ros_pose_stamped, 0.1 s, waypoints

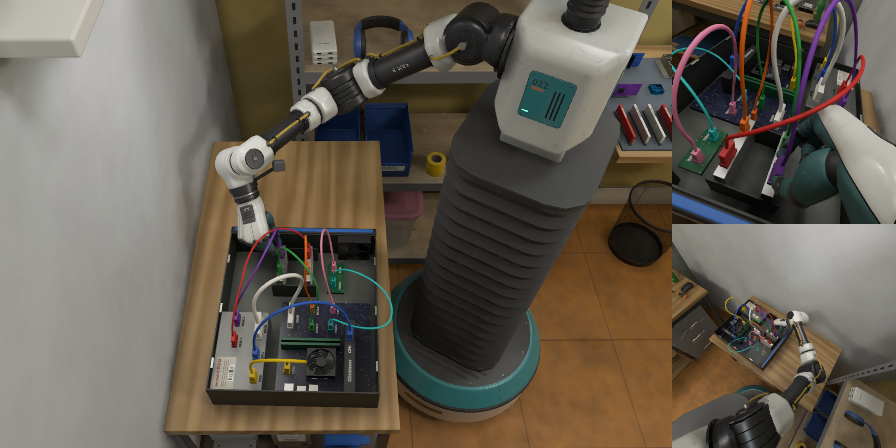R 409 -420 111, -19 37 -91, 88 48 2, 9, tips 9 29 124, 16 61 125, 7 45 62, -10 43 56, -22 42 51. Base. Camera 978 81 1215, -51 -31 -81, -52 86 0
pose: {position: {x: 0.4092, y: -0.4200, z: 0.1114}, orientation: {x: -0.496, y: -0.841, z: -0.116, w: 0.181}}
gripper: {position: 0.0092}
thumb: {thumb_x: 0.0091, thumb_y: 0.0288, thumb_z: 0.1239}
index: {index_x: 0.0158, index_y: 0.0608, index_z: 0.1254}
middle: {middle_x: 0.0065, middle_y: 0.0453, middle_z: 0.0621}
ring: {ring_x: -0.0100, ring_y: 0.0434, ring_z: 0.0556}
little: {little_x: -0.0217, little_y: 0.0416, little_z: 0.0507}
base: {forward: 0.0000, left: 0.0000, turn_left: 0.000}

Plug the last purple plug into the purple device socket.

pose: {position: {x: 0.4053, y: -0.4199, z: 0.1049}, orientation: {x: -0.544, y: -0.812, z: -0.124, w: 0.172}}
gripper: {position: 0.0000}
thumb: {thumb_x: 0.0076, thumb_y: 0.0533, thumb_z: 0.1152}
index: {index_x: 0.0203, index_y: 0.0353, index_z: 0.1144}
middle: {middle_x: 0.0065, middle_y: 0.0447, middle_z: 0.0632}
ring: {ring_x: -0.0102, ring_y: 0.0437, ring_z: 0.0553}
little: {little_x: -0.0210, little_y: 0.0407, little_z: 0.0514}
base: {forward: 0.0005, left: 0.0001, turn_left: 0.000}
